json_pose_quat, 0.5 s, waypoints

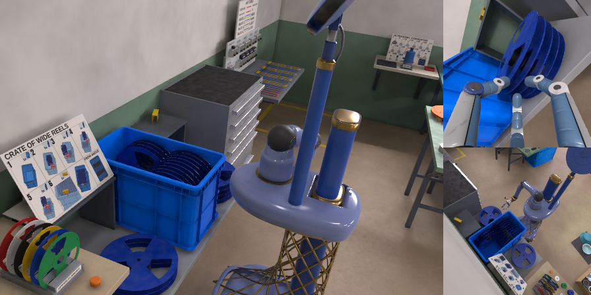R 271 -363 121, 98 2 -19, -19 0 -98, 30, tips 0 -23 146, 20 12 147, -20 12 147. Base. Camera -183 1425 1293, 29 -83 -47, -92 -37 10
{"arm": {"position": [0.271, -0.363, 0.121], "rotation": [0.455, -0.548, 0.542, -0.445], "gripper": 0.030, "thumb": [0.000, -0.023, 0.146], "index": [0.020, 0.012, 0.147], "middle": [-0.020, 0.012, 0.147]}, "base": [0.000, 0.000, 0.000]}

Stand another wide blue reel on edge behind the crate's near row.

{"arm": {"position": [0.291, -0.363, 0.113], "rotation": [0.451, -0.549, 0.545, -0.445], "gripper": 0.031, "thumb": [0.000, -0.024, 0.147], "index": [0.021, 0.012, 0.146]}}
